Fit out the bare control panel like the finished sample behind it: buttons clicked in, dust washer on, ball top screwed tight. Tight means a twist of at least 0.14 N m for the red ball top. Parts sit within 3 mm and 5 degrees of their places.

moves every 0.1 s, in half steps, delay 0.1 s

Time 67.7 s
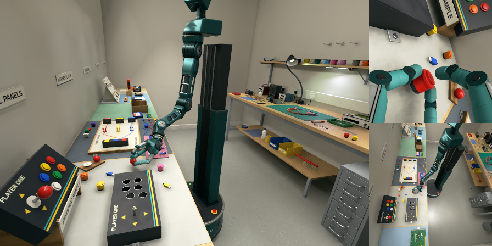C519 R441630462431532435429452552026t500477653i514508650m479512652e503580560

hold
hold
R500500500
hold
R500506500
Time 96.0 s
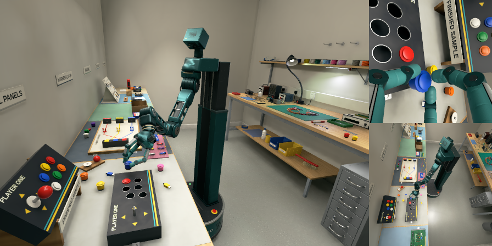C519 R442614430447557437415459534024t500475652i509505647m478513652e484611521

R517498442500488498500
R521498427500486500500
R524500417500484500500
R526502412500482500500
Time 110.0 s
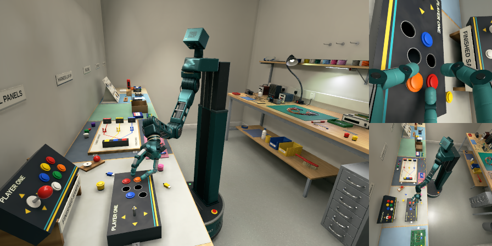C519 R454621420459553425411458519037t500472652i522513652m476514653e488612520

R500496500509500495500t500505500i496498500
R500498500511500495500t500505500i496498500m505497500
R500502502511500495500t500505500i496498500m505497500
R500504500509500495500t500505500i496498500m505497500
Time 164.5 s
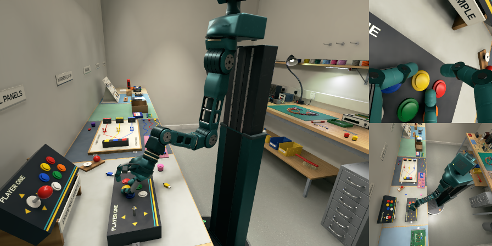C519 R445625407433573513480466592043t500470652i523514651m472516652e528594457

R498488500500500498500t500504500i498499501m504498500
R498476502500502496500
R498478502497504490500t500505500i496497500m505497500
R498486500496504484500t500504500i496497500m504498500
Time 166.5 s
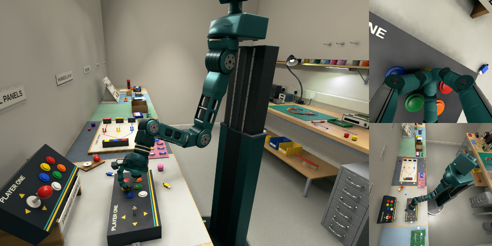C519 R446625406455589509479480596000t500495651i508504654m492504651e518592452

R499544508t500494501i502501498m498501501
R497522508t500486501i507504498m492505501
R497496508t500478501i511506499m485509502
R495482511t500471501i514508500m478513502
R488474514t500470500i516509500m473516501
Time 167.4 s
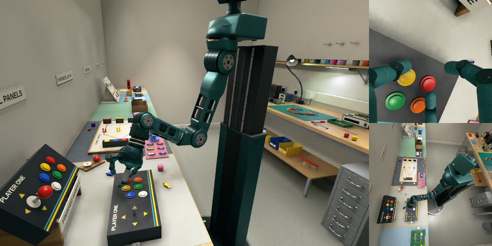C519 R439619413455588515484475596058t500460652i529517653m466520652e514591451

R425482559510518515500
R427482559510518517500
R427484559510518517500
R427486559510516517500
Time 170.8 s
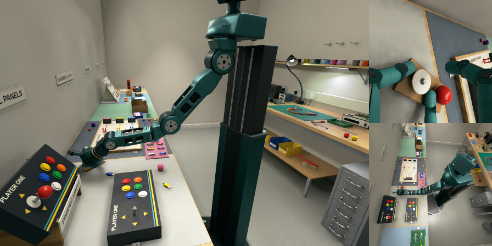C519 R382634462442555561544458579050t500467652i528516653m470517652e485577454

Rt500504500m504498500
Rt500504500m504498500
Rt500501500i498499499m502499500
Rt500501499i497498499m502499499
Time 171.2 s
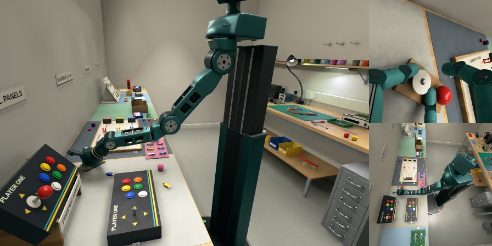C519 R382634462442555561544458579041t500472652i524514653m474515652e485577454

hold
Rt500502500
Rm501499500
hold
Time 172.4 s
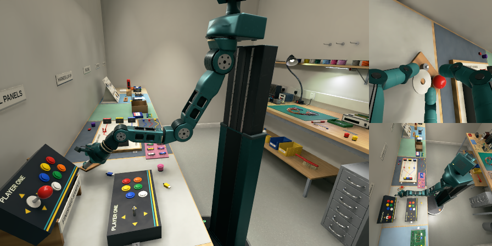C519 R393623450431555547526458587037t500472652i520512652m475515653e499586455

R564474430500464500500
R564476430500464500500
R566478430500462500500
R566480430500462500500
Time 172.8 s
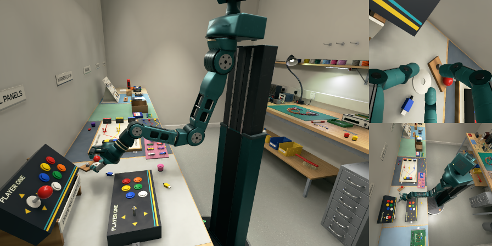C519 R407618434421555527501458591037t500472652i520512652m475515653e513591456

R564480430500464500500
R564480430500464500500
R566482430500464500500
R566484430500464500500
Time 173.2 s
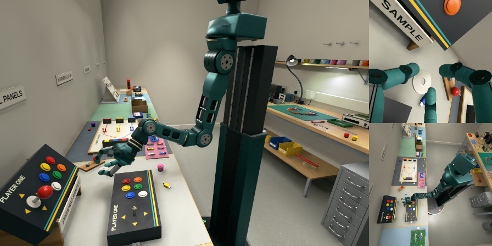C519 R422613418416554504476458587037t500472652i520512652m475515653e522594458

R564486430500462500500
R564488430500462500500
R564488428500462500500
R564490430500464498500
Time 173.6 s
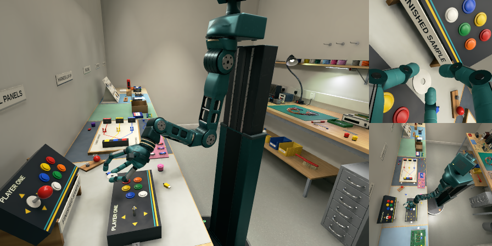C519 R436610401418554480453457577037t500472652i520512652m475515653e527594459

R566490430500464498500
R566494428500462500500
R564498428498462500500
R559506435498466500500
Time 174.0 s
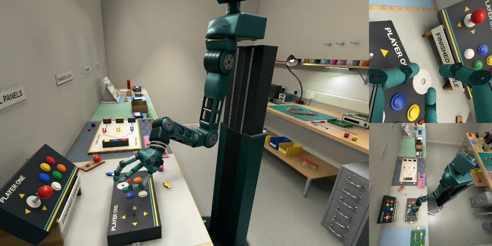C519 R451608385427554458433457561037t500472652i520512652m475515653e529595458

R550512444500470500500
R533520460500476498500
R519524478500484498500
R509516491500492500500
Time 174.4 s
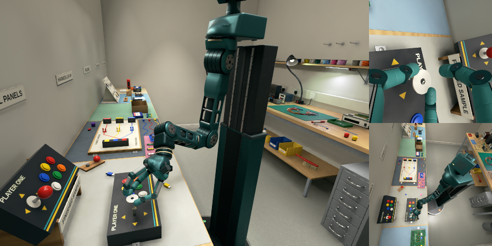C519 R461612374437555444422458546037t500472652i520512652m475515653e529594457

hold
hold
hold
hold
R500516500
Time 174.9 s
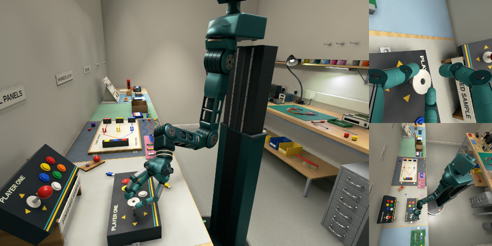C519 R462613373438554443421458545037t500472652i520512652m475515653e529594457

R500530500
R500530500
R500520500
R500510500
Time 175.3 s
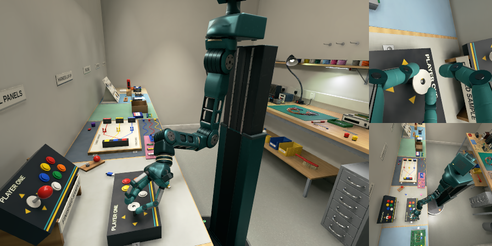C519 R462618373438554443421458545037t500472652i520512652m475515653e530595458

hold
hold
R502500500
R502502500
R500506500
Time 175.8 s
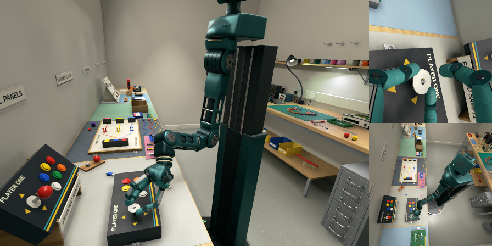C519 R462619373438554443421458545037t500472652i520512652m475515653e530595458

R500512500
R500518500
R500520502
R500516502
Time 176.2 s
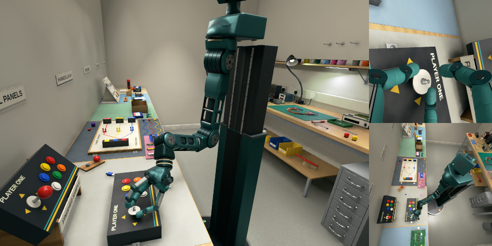C519 R462622373438554443421458545037t500472652i520512652m475515653e530595459

R500512500
hold
hold
R500500500
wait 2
Rt500501500m501500500
Rt500499500m499500500
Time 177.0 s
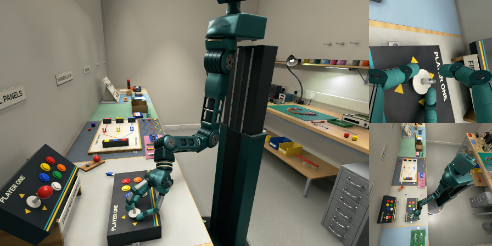C519 R462624373438554443421458545037t500472652i520512652m475515653e531595459

Rt500498500i501501500m499501500
Rt500497500i502501500m498501500
Rt500497500i503502500m497501500
Rt500495500i508505501m495503500
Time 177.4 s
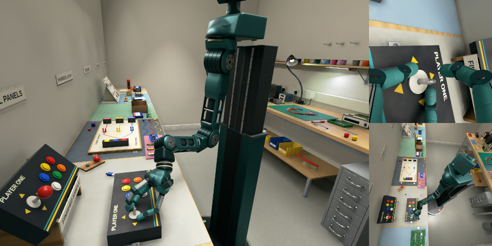C519 R462624373438554443421458545041t500470653i522512652m473516653e531595459

Rm497502500
hold
Rt500497500i503502500
hold
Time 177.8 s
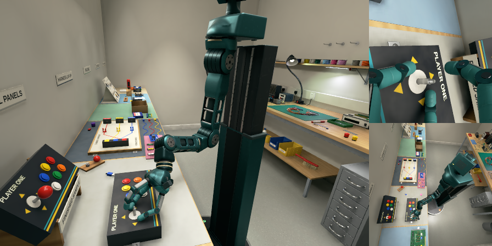C519 R462624373438554443421458545051t500466652i529517653m470518653e531595459

hold
hold
R500482500t500495501i503502500m498501500
R498462504t500488500i507504500m493504499
R485456522500504500500t500491500i507504500m493504500
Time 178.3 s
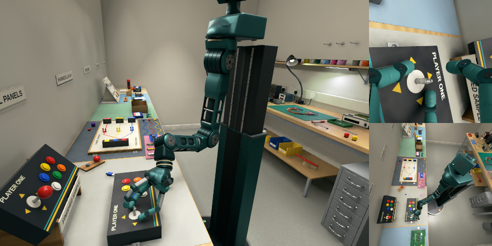C519 R462621373438554443421458545056t500463653i531518652m469518653e531595459

R467462544500510500500t500496500m495503500
R453476564500518500500
R445488577500522500500
R439496582500524500500
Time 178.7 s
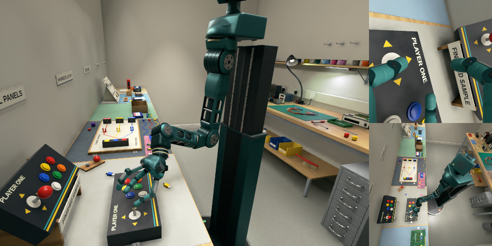C519 R454615384434555449425458552071t500454653i537521652m463521653e530595460

R437500580500524500500
R439502580500524500500
R441502580500524500500
R441504580502524500500
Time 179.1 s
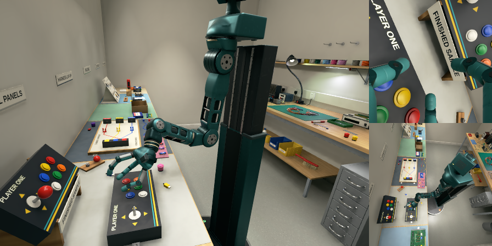C519 R441615402426555461435459564070t500456653i537521652m463521653e530595461

R441506582502524500500
R441508582500524500500
R439506580500524500500
R439506580502524500500
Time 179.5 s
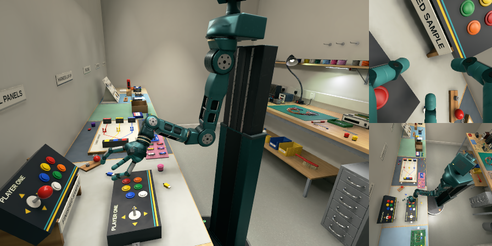C519 R427616421421555474447459574070t500456653i537521652m463521653e527594462

R441508580502524500500
R441510580500524500500
R441510580500524500500
R441510580500524500500
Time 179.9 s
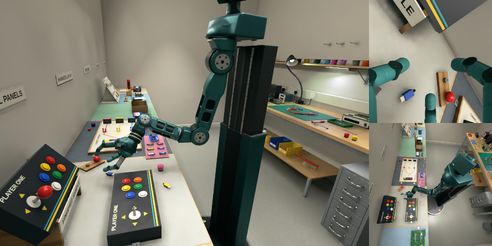C519 R414618439418556489461459582070t500456653i537521652m463521653e520593463

R441512580500524500500
R441514580500524498500
R443514579502524498500
R446516573502522500500
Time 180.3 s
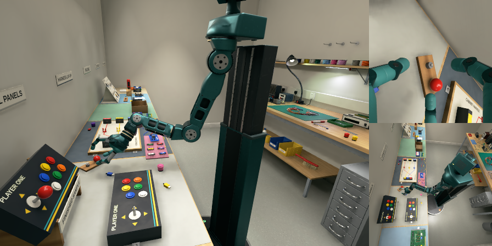C519 R401621457417556504476459588070t500456653i537521652m463521653e511591466

R453518562500518500500
R465518546500514500500
R480516531500510500500
R492510515500506500500
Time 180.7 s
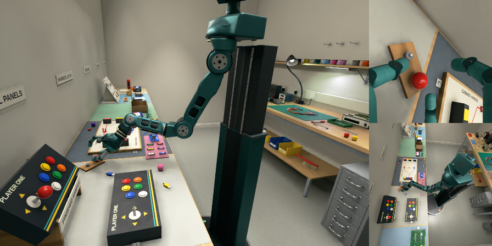C519 R392625469419556514487459590070t500456653i537521652m463521653e502588469

hold
hold
R500498498
R498502500t500503500i498499500m503498500
R491514507t500509500i493496500m507496500
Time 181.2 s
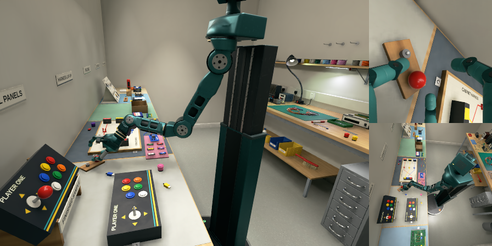C519 R391625471419556515489459591070t500456653i537521652m463521653e502587469

R486528516502500500500t500513500i490494500m511494500
R488534514t500513500i490494500m511494500
R493534507t500513500i490494500m511494500
R496522502t500506500i491495500m505497500
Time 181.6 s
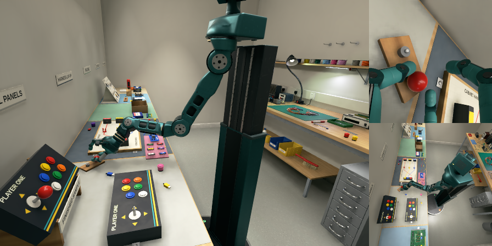C519 R389630473419556516489458590047t500469653i529516652m472516653e499586470

R500510502t500505500i496497500
Rt500502499m503499499
R500504500500502500500t500507497i495497497m509495496
R500504500t500512495i488493494m515491493
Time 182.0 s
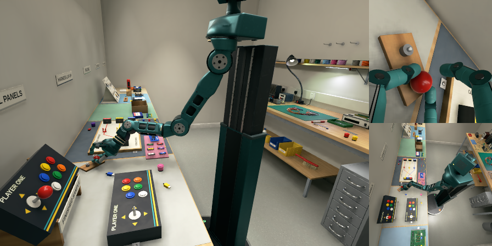C519 R388633473419556516489458590035t500475653i521512653m476514653e498586470

Rt500515494i486492493m518490492
hold
hold
R504484498i499499499
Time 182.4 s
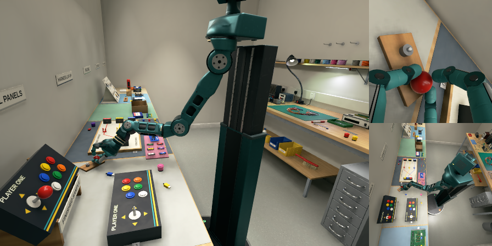C519 R388633473419556516490458590023t500476652i509505646m478513652e498586470

R507466491500498500500
R521456471500486500500
R540460447500476500500
R554466431500470500500
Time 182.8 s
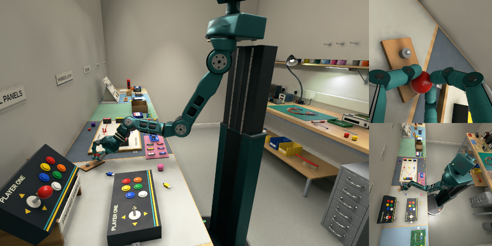C519 R390627470418556513486458590022t500476652i507504645m478513652e501587470

R557470423500466500500
R559474420500464500500
R559478420500462500500
R557480421500462500500
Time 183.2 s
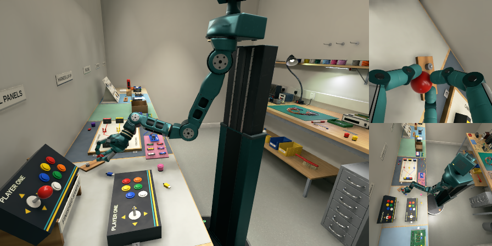C519 R403621454418556493464458583022t500476652i507504645m478513652e509591467

R559480420500464500500
R559480418500464500500
R559482418498464500500
R559482420498464500500
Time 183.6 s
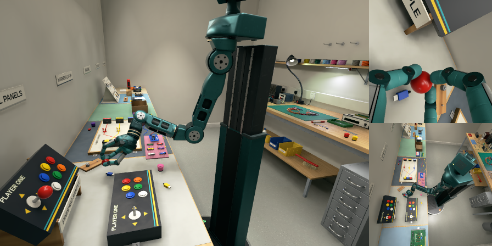C519 R416616436423556471443458570022t500476652i507504645m478513652e515592465

R559484420500462500500
R559484418500462500500
R559484418500464498500
R559486418500464498500
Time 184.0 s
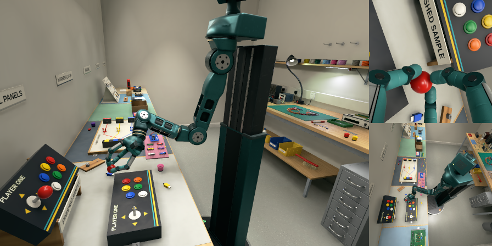C519 R430612417433556451426458552022t500476652i507504645m478513652e517593462

R557486419500464500500
R559488418500464500500
R559488418500464500500
R557488419498462500500
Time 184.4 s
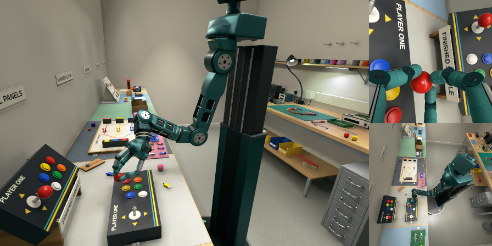C519 R443610399449557435414458530022t500476652i507504645m478513652e517593459

R557490419498462498500
R553496425500466498500
R546498434500472500500
R536504449500478500500
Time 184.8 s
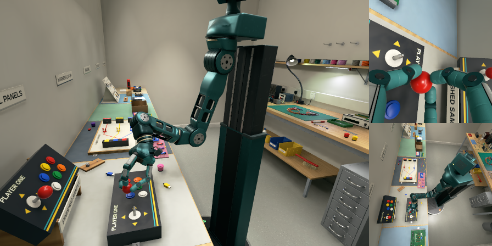C519 R456608381469556424409458507022t500476652i507504645m478513652e514591453

R524508467500484500500
R512504484500492500500
hold
hold
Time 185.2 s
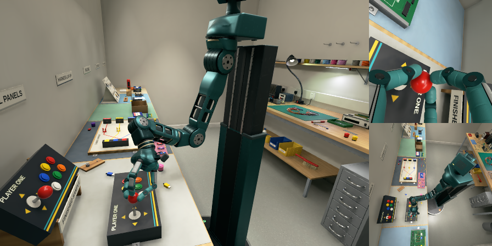C519 R462609373478556420409458495022t500476652i507504645m478513652e512590450

hold
hold
R500514500
R498526500
R500524500
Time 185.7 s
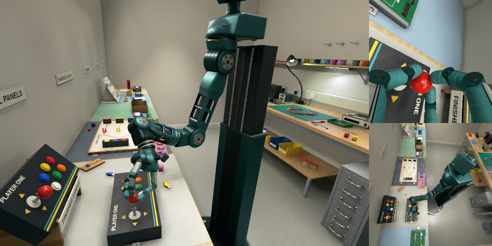C519 R462610373478556420409458495022t500476652i507504645m478513652e513590450

R500516500
R500514500
R500512500
R500506500
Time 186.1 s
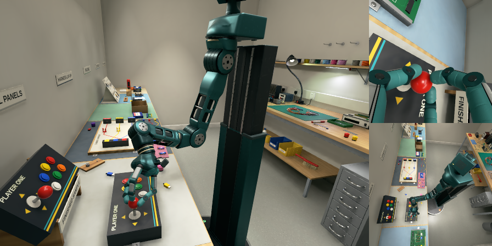C519 R462614373478556420409458495022t500476652i507504645m478513652e513591451

hold
hold
R500504500500518498500
R502504500500538498500
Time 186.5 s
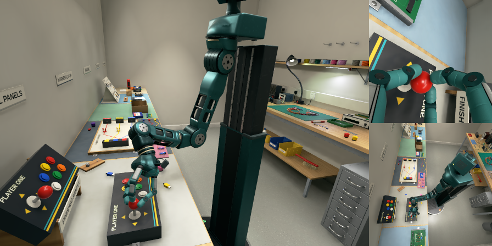C519 R462614373478556420409458495022t500476652i507504645m478513652e514591451

R502504498500546500500
R502504498500544500500
R502504500500528500500
R500504500
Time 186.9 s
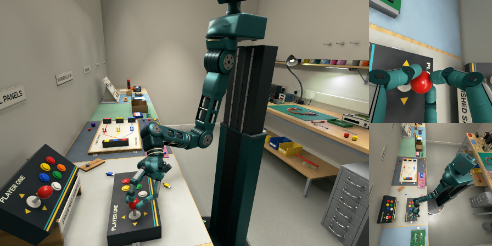C519 R462615373455556430412458523022t500476652i507504645m478513652e523593454

R500504500500502498500
hold
Rt500510496i500500501m513493495
Rt500504498i500500501m504498498
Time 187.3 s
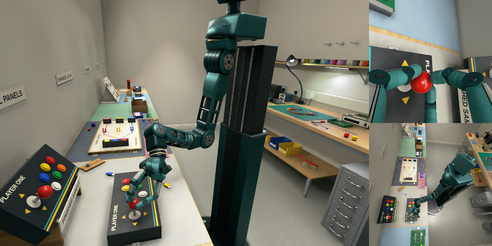C519 R462614373452556432413458527023t500475652i508504646m478513652e524594455

Rt500499500i501500500m499500500
R500504500502500500500t500499500
R500504498504498503500t500498500i502501500m499501500
R502504498509494507500t500498500i503502500m498501500
R502504498516490512500t500495500i509505502m495503500
R503502496527482523500t500493500i514508505m493504500
